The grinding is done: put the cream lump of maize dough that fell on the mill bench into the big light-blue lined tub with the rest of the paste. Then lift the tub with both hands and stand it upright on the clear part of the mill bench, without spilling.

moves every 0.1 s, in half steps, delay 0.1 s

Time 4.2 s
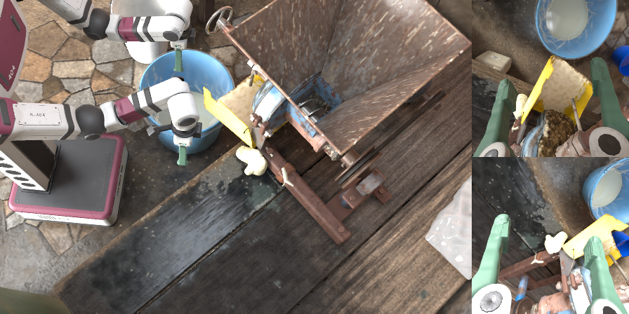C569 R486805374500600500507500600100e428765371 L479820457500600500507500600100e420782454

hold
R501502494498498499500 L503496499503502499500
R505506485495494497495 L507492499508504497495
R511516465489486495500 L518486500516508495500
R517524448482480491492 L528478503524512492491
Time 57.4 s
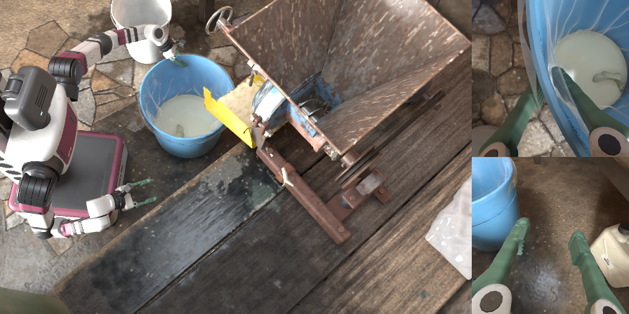C569 R455922372578546542536521409055e360925334 L477958530558579481501476403005e396897512

R524522523499498511500 L513504444
R525522526499496511500 L513502444
R523522525499496511500 L513502444
R523522525500496509500 L512504445
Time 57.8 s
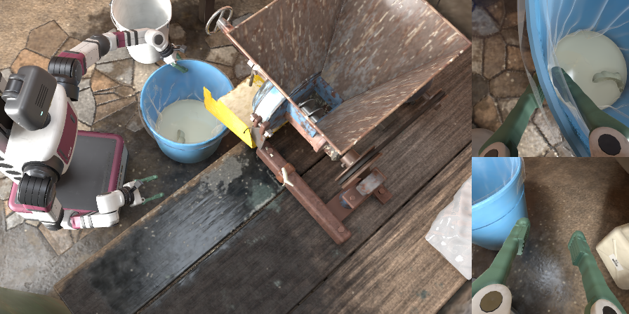C569 R460926377574552543537523410055e367927343 L478958523558579481501476403005e394899512

R524522528500496509500 L512504445
R524524528499496511500 L512502445
R524520528499496511500 L512498450
R522520527499496511500 L510498449
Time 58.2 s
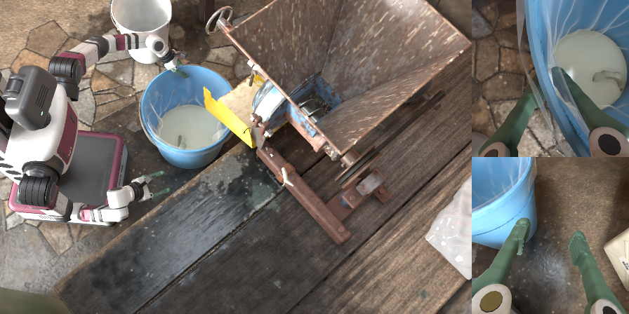C569 R465931383569557545537525411055e374928350 L480959517558579481501476403005e392900511

R523522525499496511500 L511502447
R525522526499496511500 L512502445
R525522526497496510500 L513502444
R520520522498496508500 L512502445
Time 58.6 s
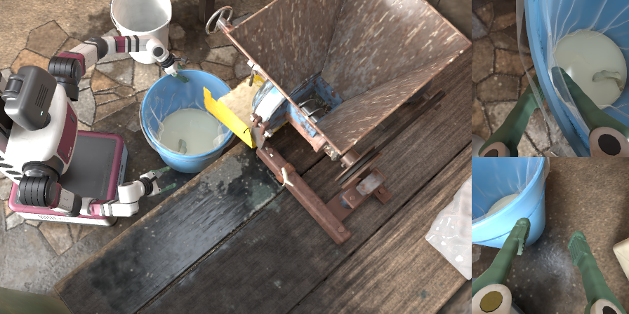C569 R471936390562563547538527412055e381927355 L480958511558579481502476403005e391901511

R518514518498496508500 L512502445
R513510513499498506500 L510502449
R507506508 L510496458
R503502504 L506496461
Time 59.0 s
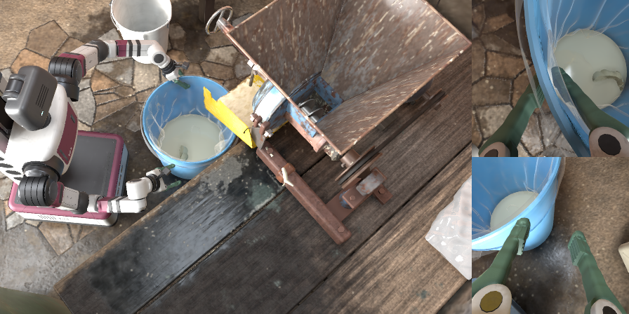C569 R474939393558566547539528412055e387926358 L482959504558579480501475403005e392903509

L508498466
R500500500 L506494474
R500500500 L505494478
hold
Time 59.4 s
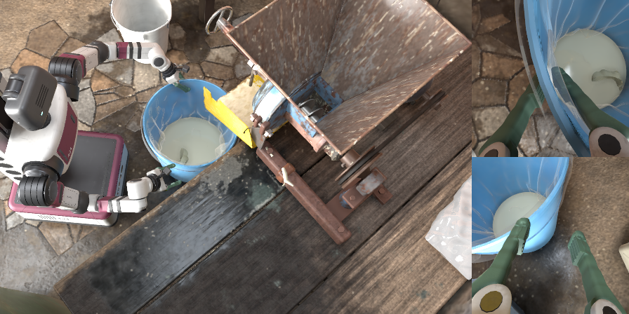C569 R474939393558566547539528412055e387926358 L482960500558579480501475403005e392904508

hold
hold
hold
R501500503499498502500
hold
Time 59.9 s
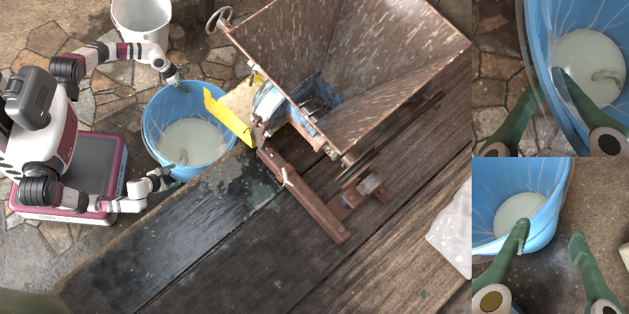C569 R474939393558566547538528412055e387926358 L482960499558579480501474403005e392905507

R507500504503500499500
R515504505506502496500
R529508513508502493500 L502496492
R545510518512502490500 L501496494
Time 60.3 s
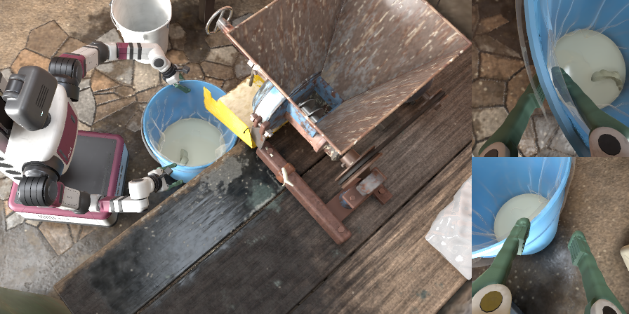C569 R476940394558565548539530413055e389925358 L482960499558579480501474403005e392904507

R553510520512502490500 L501498494
R556512522511502492500 L500498496
R557512524507504495500 L499498497
R556512526504504497497 L499500497
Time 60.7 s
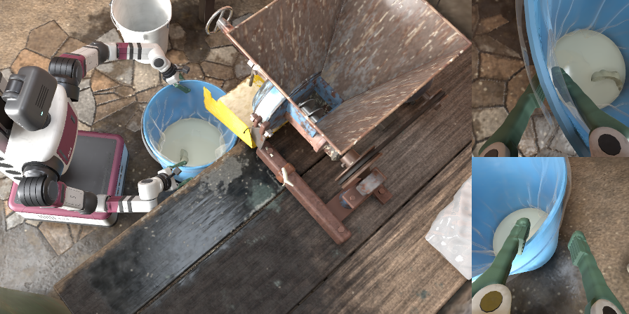C569 R487942398563558552540534415055e395924358 L482960499558579479501474403005e392905507

R554518527500502500500
R549526527494500504492
R539534524489498508500
R529540519487494513493
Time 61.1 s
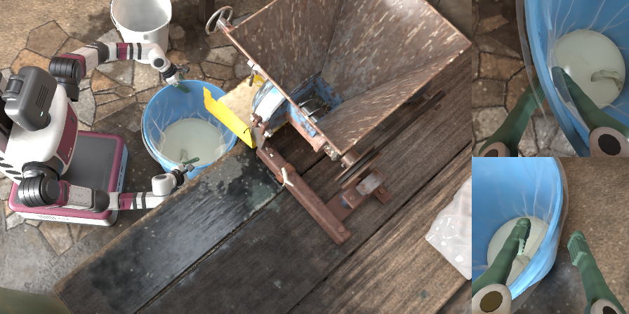C569 R499947404563558551538534414050e407919359 L482960499558579479501474404005e392905507

R517542511484494514500
R511540505485494512493
R504532500488496510500
R500522496492498507500
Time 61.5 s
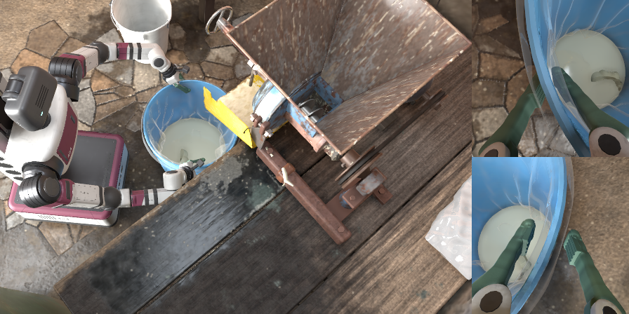C569 R504956407555569547539529413039e418912360 L482960499558579479501474404005e392905507

R499510497496498504500
hold
R501504498
R501504498500500500464 L498500499
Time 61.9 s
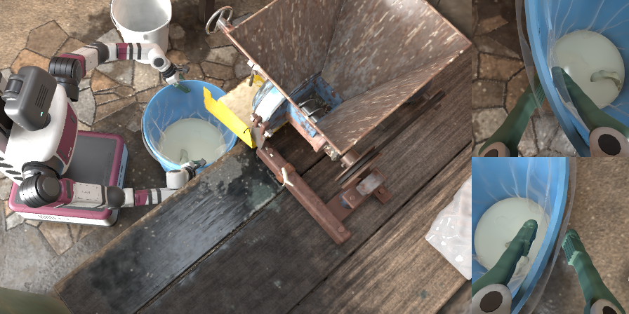C569 R504958407551573546540527412036e420910360 L482960499558578479501473404005e392905507

hold
hold
hold
hold
hold
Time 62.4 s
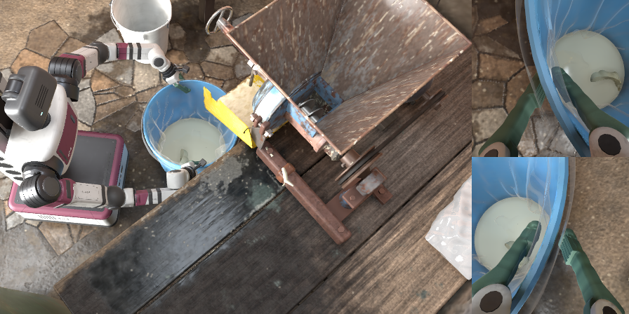C569 R504958407551573545539527412023e420910360 L482960499558578478500473404005e392905507

hold
hold
R501502494 L498500499
hold
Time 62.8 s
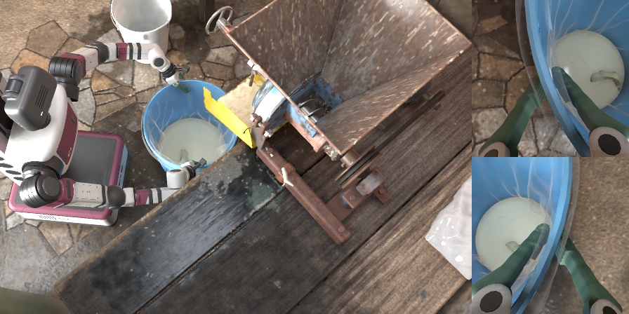C569 R504958408551573546540527413005e421910360 L482960499558578478500473404005e392905507

hold
R502502492
hold
hold
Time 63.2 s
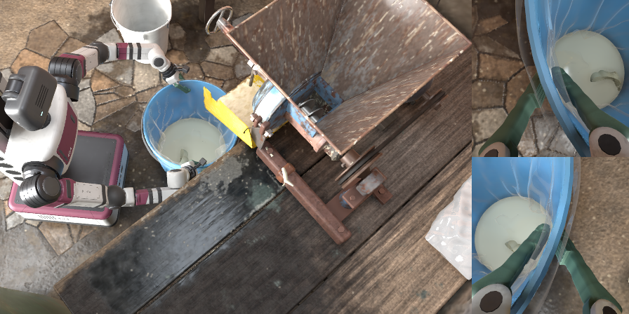C569 R504958408550573546541527413004e421909360 L482960499558578478500473404005e392905507

hold
hold
hold
L499500497
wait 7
R501502494 L498500499
hold
hold
R502502492
L499500497
hold
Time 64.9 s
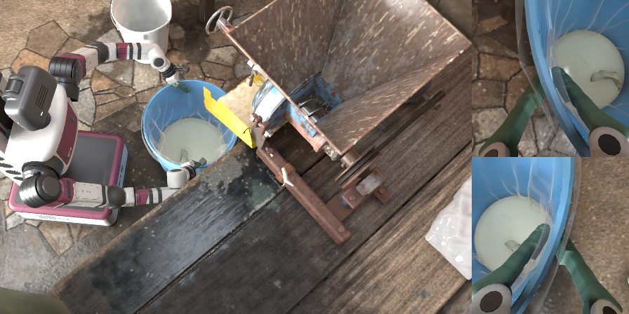C569 R504958408550573546541526413004e421909360 L482960499558578478500473404005e392905507

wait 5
R500500491 L499498497
L496496498
R497496492 L495494497
R496494491 L495492497
R493490492504506497500 L492488498
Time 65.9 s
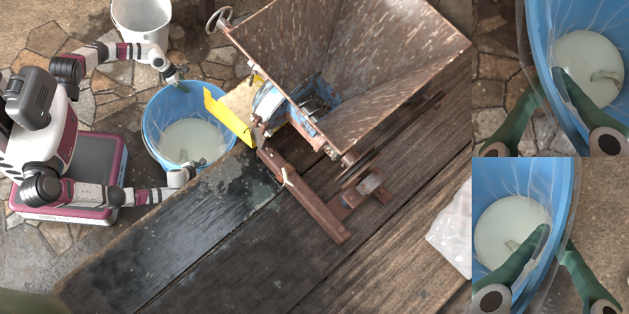C569 R503958408550573546541526413004e420910360 L482960499558578478500473404005e391905507

R492486494 L491484500499500497500
R489482495504504497500 L488480501
R488478496504504496500 L486476502499498497500
R487474495 L484470501500498496500
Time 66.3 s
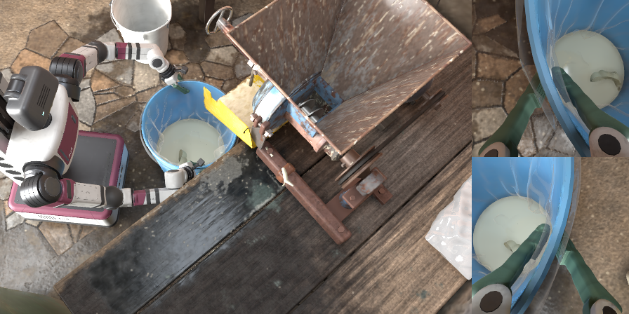C569 R502958407551573545540525412004e417912360 L481959498558578478500473404005e390904508

R486468497504504496500 L484468501
R484464496507504495500 L486464502498500495500
R485460495507504495500 L481452502498500495500
R483458489505504494500 L479454496499500493500
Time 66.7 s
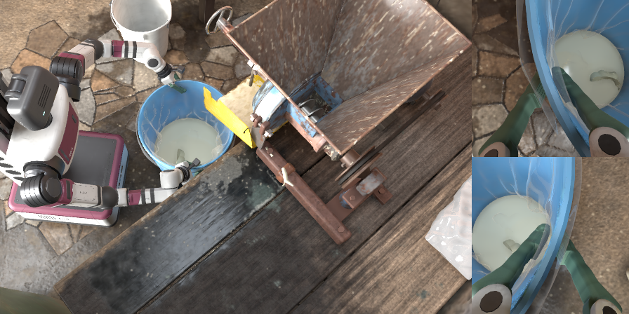C569 R498957406552573545541525412004e412916361 L477958498559578478499473404005e385903510

R478450482505506494500 L479460492
R476452477505506494500 L479466487498502495500
R476458477505506494500 L479466485
R473464473 L475468483498500495500
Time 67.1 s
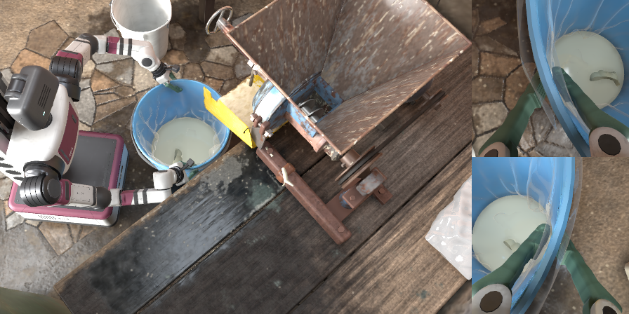C569 R492953404554571545541524412004e405919361 L473953496561576478498474403005e380900513

R472462470507508495500 L476468481497502496500
R470460467505508494500 L478466478497502496500
R468462466505508494500 L477466475497504496500
R465460462505510494500 L478466473499504497500
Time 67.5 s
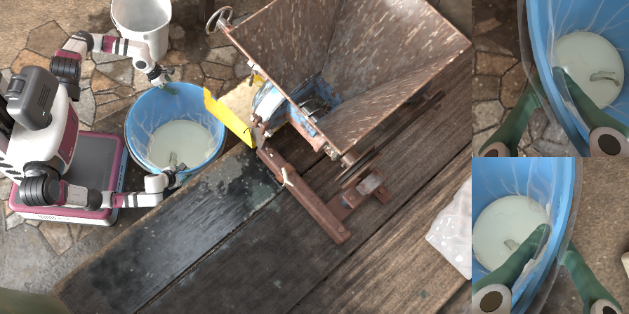C569 R486950399556571544539524411004e397923360 L468951491561576477495474403005e376898514

R464460460504510496500 L481466470499504497500
R465458458506510496500 L482464469497506496500
R467458459506512496500 L484462470497506496500
R468454461504512496500 L488458471499506497500
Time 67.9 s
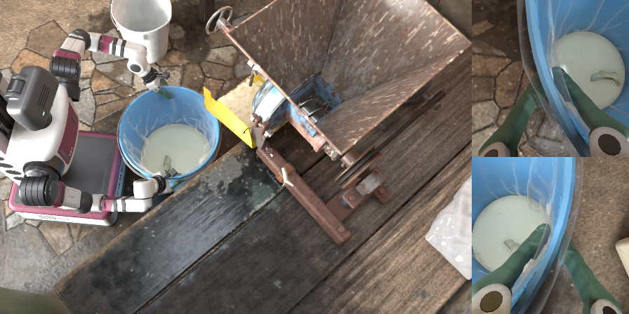C569 R478947391558571541535524410004e388926358 L464947484560575474491474404005e374896515

R470452462504510496500 L489456472497506496500
R472448463504512496500 L493452474497506496500
R473446464504512496500 L495450475497506496500
R476444468505510494500 L496448478497506496500
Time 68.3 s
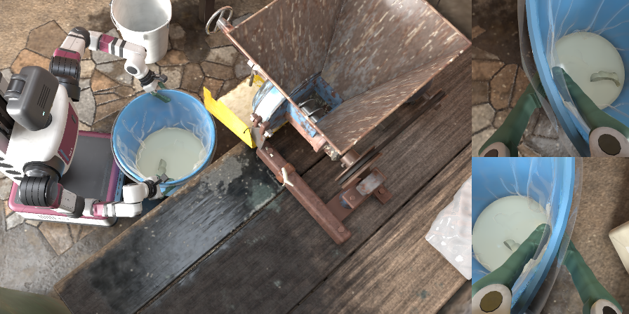C569 R471942384560571538529524408004e383927354 L462942477559575471486475404005e375895516

R477442470504510496500 L497446480499506497500
R480440474504510496500 L496444482499504497500
R483440476 L494444486496504498500
R484440478504506496500 L495444488
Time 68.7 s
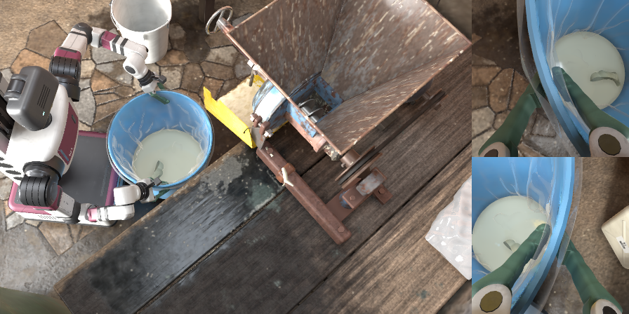C569 R466934378562570535525524406004e381927348 L462934472558575469481475405005e378891519

R486440479503508495500 L495444488499502497500
R487440482 L494444490
R488440483 L493444492
R488440483 L493446492496500498500
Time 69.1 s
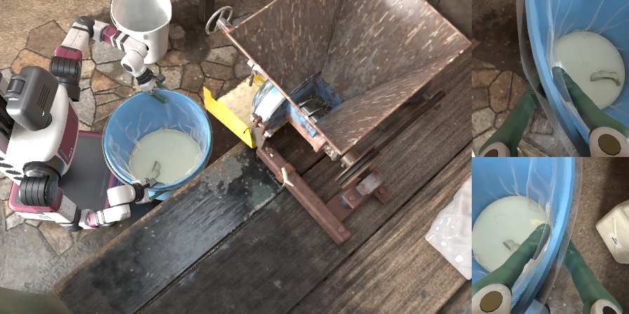C569 R463925375563570534523524406004e385926341 L461926468557576467479475405005e382883522

R488442485504506496500 L493446492
R488444485 L492446494497500496500
R488444487 L491448495
R490448488 L493452496
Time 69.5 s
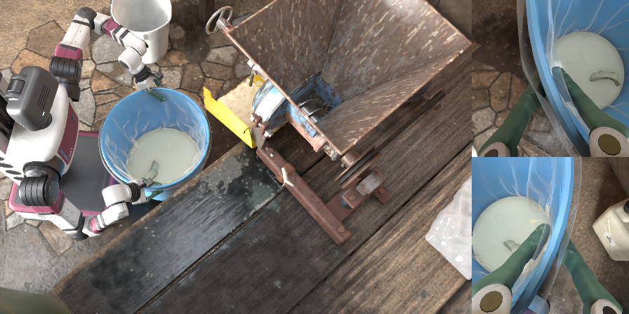C569 R461917372563570533523525406004e392923332 L460917466557575467479474406005e385874525

R492452489 L492456498
R493458492 L494460499
R493464492 L496466500498500499500
R493472492 L497472501
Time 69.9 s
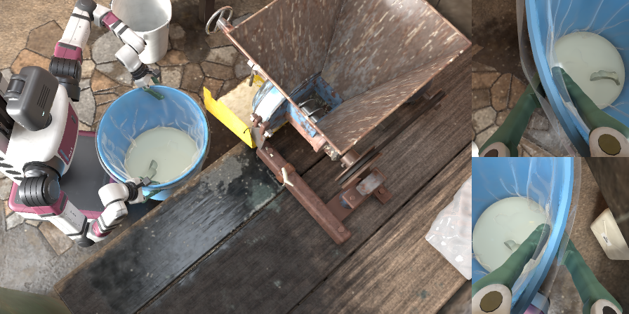C569 R460910371563570533523525406004e399919327 L458911465557575467479474406005e387863527

R495476493 L497478501
hold
hold
hold
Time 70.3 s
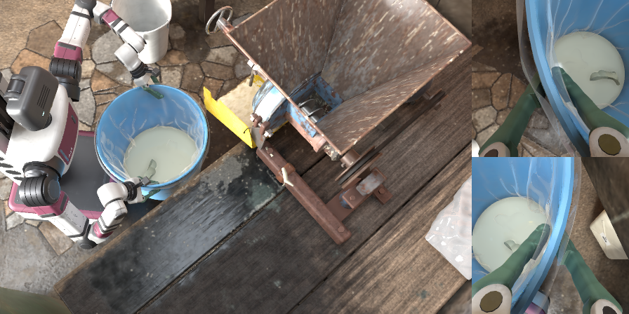C569 R460908371563570533523525406004e400918325 L458909465557575467479474406005e387860527

R496480494 L498482504
R496476494e509484487 L498478504e500464500
R496470494e506478488 L499472502e500464500
R496464494e505472487 L499468502e500458500
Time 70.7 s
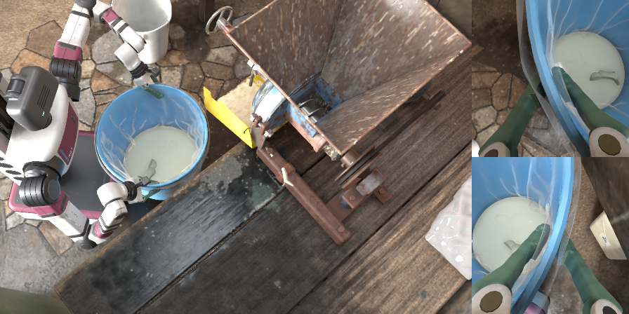C569 R460908371563570534523525406004e401917325 L458908465557575467479474406005e387858527

R496458496e505466487 L499460502e499450502
R496452496e504460488 L498454504e499442502
R496446496e504454488 L498448504e500436500
R496440494e507450486 L499442502e500430500
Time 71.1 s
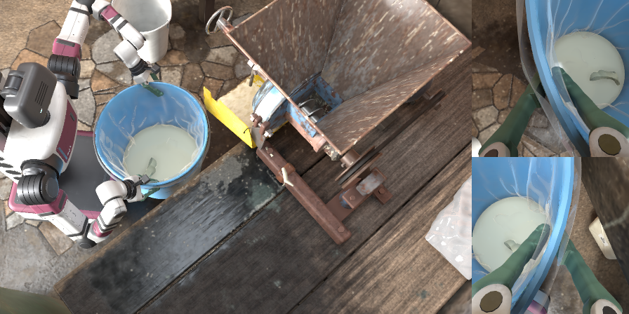C569 R460902371563570533523525406004e401911325 L458903465557575467479474406005e387853527

R496436494e514444482 L499436502e502418501
R495434493e518444482 L499434502e503412499
R495438493e513448484 L499442502e500424500
R492496498501500498500e495498497 L493494501500500500500e497490501
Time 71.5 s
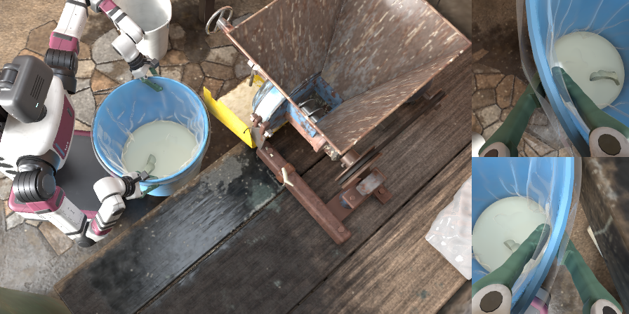C569 R460892371563570534523525406004e402901324 L458892465557575467479475406005e388841527

R494516499e504520496 Le500498500
hold
hold
hold
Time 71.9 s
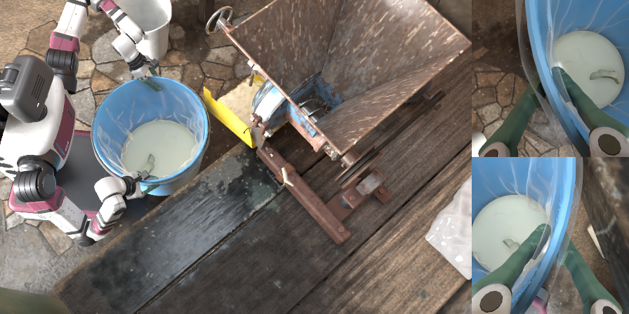C569 R460894371562571534524524406004e402903325 L457894465556576468479475405005e388841527

L500486500497500496500
hold
hold
L498484499
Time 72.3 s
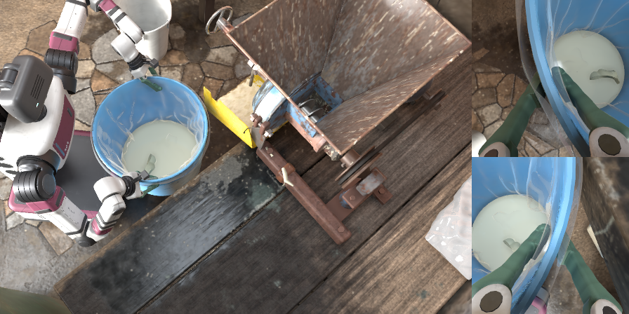C569 R460894371562571534524524406004e402903325 L457893465557576467479475405005e388841527

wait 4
R495484497 L498486499
Re488488496 Le497496501
Re477484502 Le494508499
Re470482505 Le492510498
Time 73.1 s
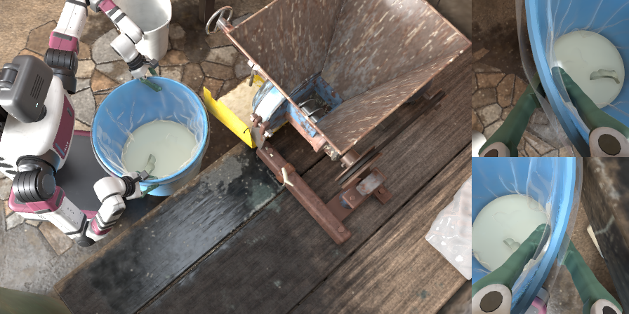C569 R459894371562571533524524406004e401902325 L457894465557576467479475405005e388842528

Re465482507 Le490508497
Re464478509 Le489506495
Re466476510 Le488502494
Re469476509 Le488498494
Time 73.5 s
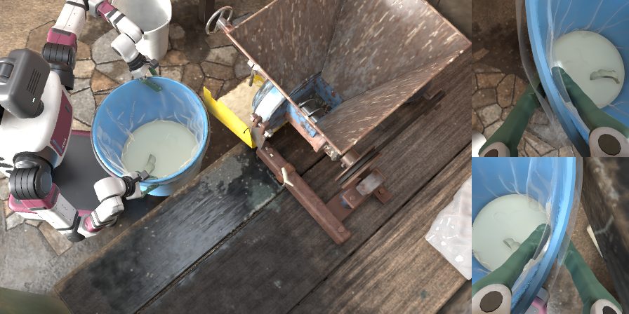C569 R460894371562571533524524406004e392899329 L458894465557576467479475405005e385849526

Re477478506 L497484501e492492494
R495480497e486482502 Le495488497
Re487490504 L497482501
hold
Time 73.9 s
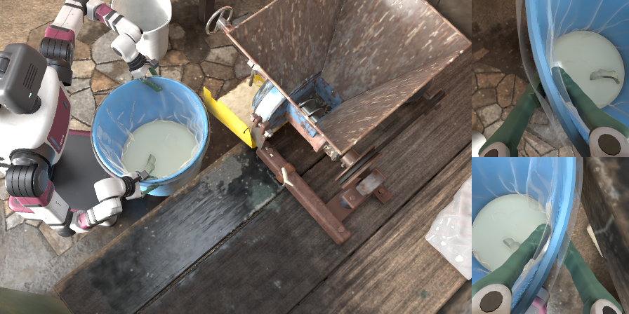C569 R459894371562571533524524406004e386896332 L458894464556576467479475406005e383852524

hold
R496478498
R496472498e504486493 L496476503e499472506
R496466498e503478495 L496468503e499464506
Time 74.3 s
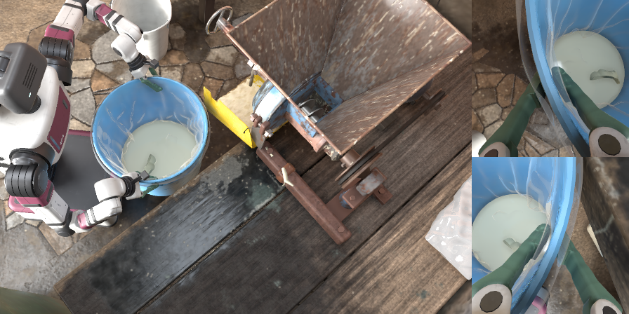C569 R459894371562571533524524406004e386896332 L458894464556576467479475405005e383852524

R494458499e504472493 L496460503e502456505
R495450497e505464489 L496452500e501450507
R495440497e508456488 L496444500e504442506
R495434497e511454488 L497438501e504434509
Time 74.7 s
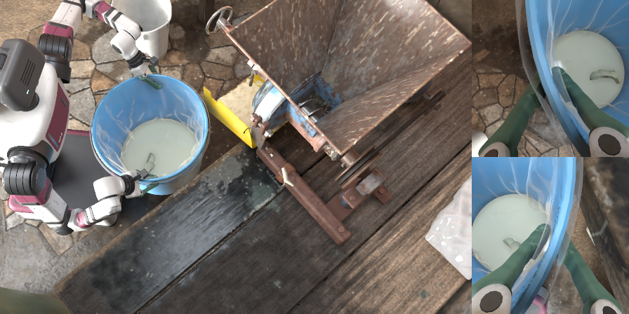C569 R460889371562571533524524406004e385890333 L458889465556576467479475405005e383846524

R495428497e517452484 L497432501e505424512
R496432498e516452486 L497434501e505426512
R495440497e510456489 L497442501e503436508
R494446499e502460492 L497448501e500444504
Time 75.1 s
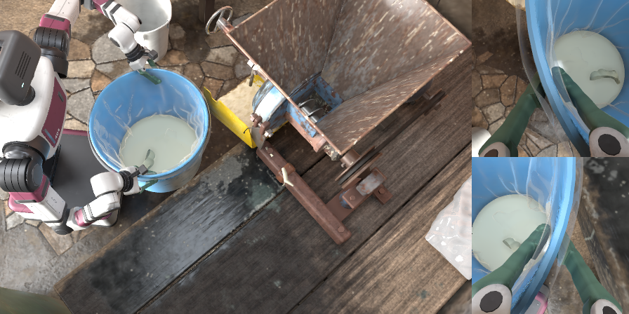C569 R460878371562571533524524406004e388881331 L458878465556576467479475405005e383835524

R494444499e505458491 L495446502e499442506
R495440497e507456490 L495444502e501438507
R495442497e505456489 L496444500e502442505
R495444497e504456493 L497446501e502444505
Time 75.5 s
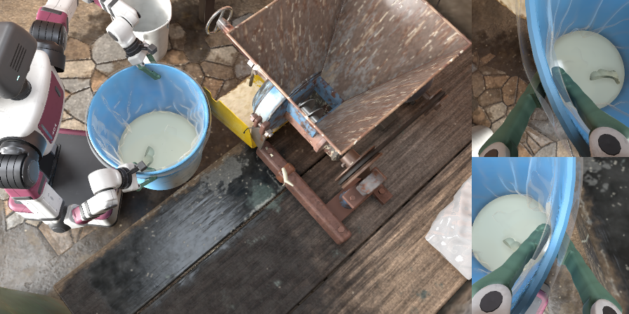C569 R460869371562571533524524406004e387872331 L458869465556576467479475405005e383827524

R494442499e505456491 L497444501e502440505
R494442499e505456489 L496444503e501440507
R495442497e505456489 L496444500e502440505
R495444497e505456491 L496446500e502444505
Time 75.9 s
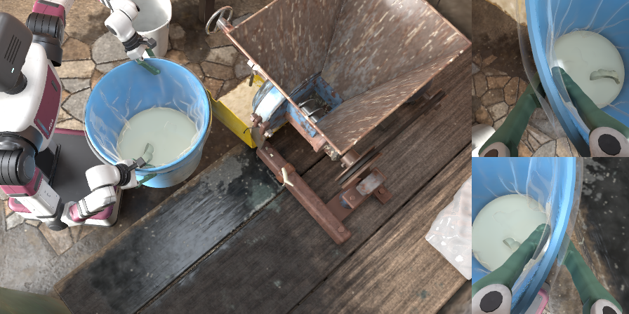C569 R460861371562571533524524406004e387864332 L458861465556576467479475406005e383818524

R495444497e505456491 L496446500e502442505
R494440499e507456490 L495442502e501436507
R492440498e505456489 L495442502e501438507
R492442498e505456491 L496446500e502442505
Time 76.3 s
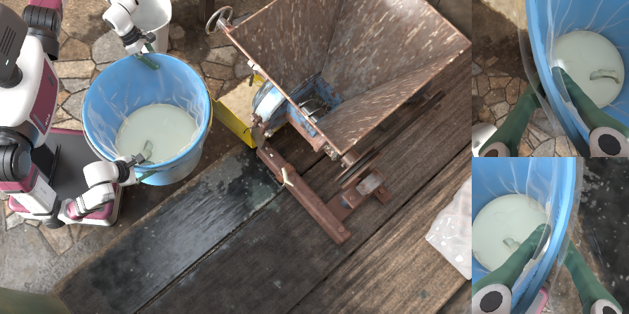C569 R460852371562571533524524406004e387855332 L458852465556576468479475405005e383809524

R493444496e505458491 L496448500e500446504
R495442497e507456490 L496444500e502440505
R494442499e505456491 L495444502e502440505
R492442498e505456491 L495444502e502440505
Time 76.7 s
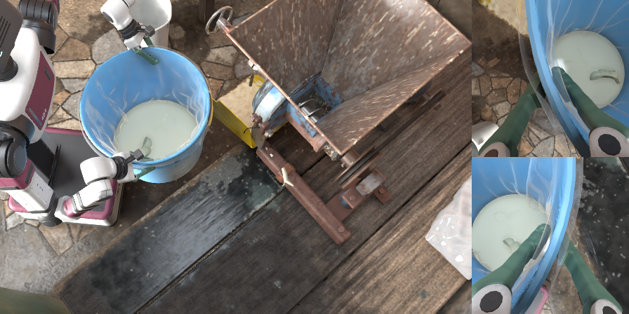C569 R460844371562571533524524406004e387846331 L458844464556576467479475405005e383801524

R492442498e505456491 L495444502e502440505
R494442499e505456491 L496444500e502442505
R495440497e507456490 L496444500e502440505
R493440496e505456489 L496444500e501438507
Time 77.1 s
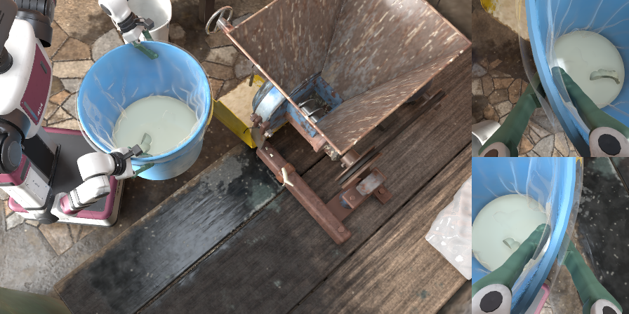C569 R460835371562571533524524406004e387838332 L458835465556576467479475405005e383792524

R492442498e505456491 L495444502e502440505
R492442498e505456491 L495444502e502440505
R492442498e507456490 L495444502e502438505
R492444498e505458491 L495446502e502442505
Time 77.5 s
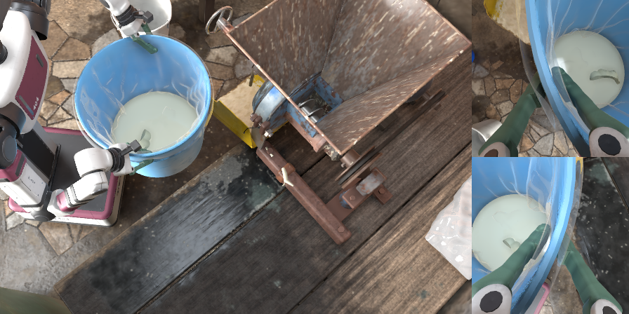C569 R460826371562571533524524406004e387829332 L458826465556576467479475405005e383784524

R493450496e496460494 L494452499e498452504
R493458496e493464496 L494462499e496464500
R492468498e491482500 L493470501e497488496
Re497494501 Le500492500
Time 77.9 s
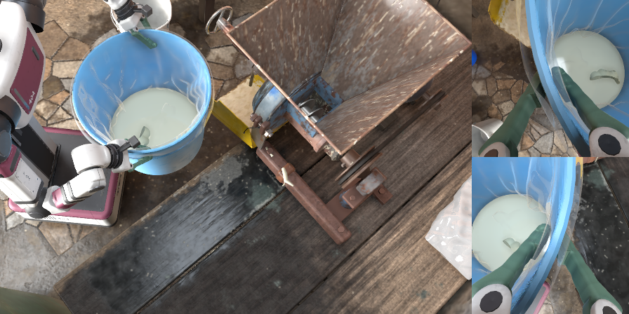C569 R460819371562571533524523406004e386821332 L458819464557576467479475405005e383777523

hold
R494478499
hold
hold
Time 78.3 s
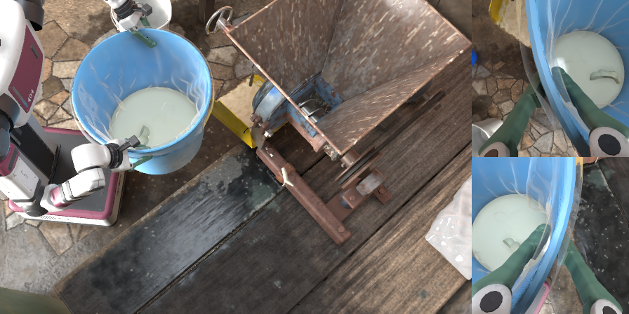C569 R460819371562571533524524406004e385820333 L458819465556576468479475405005e382777523

hold
R493478496504504496500 L496480500
R494474495505506494500 L499476497496500498500
R497468492505506494500 L501472494495502497500
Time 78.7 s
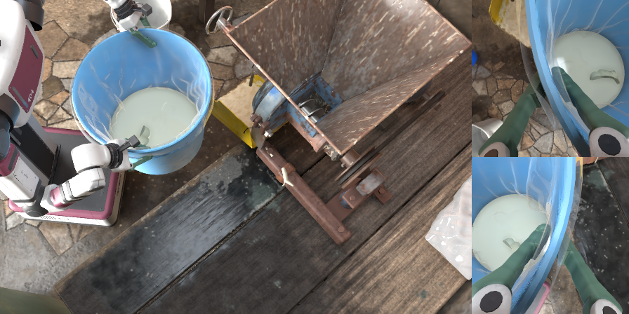C569 R460819371562571533523524406004e385820333 L458818465556576467479475405005e382777523

R499464488504506496500 L505468491
R502458483504506496500 L509460487497502496500
R504452479504506496500 L512456481
R505448476504506496500 L515450479497504496500
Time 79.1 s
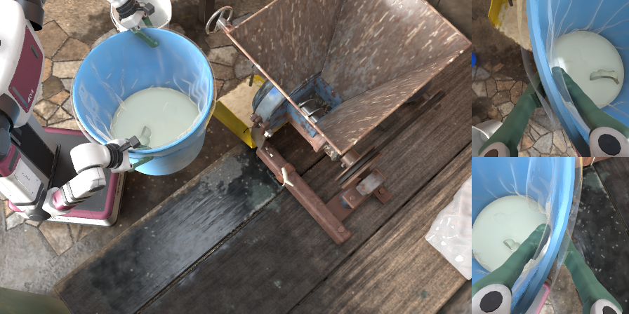C569 R461815369563570532522524405004e388818328 L460815463556576466478475406005e386778523

R506444474504506496500 L519446476
R509442469504508496500 L523442471497504496500
R514450467504508496500 L526442466496504498500
R515440461504508496500 L531440462496504498500
